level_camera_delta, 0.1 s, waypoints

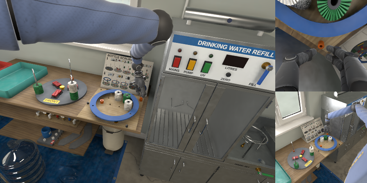R 110 683 961, 24 96 11, -42 0 91, 29, tips 0 -26 177, 15 25 179, -15 25 178. Base. Camera 760, 7 57 82, 99 -11 0

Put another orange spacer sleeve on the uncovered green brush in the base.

R500514498500500500499t500500500i500500500m500500500 B500500500
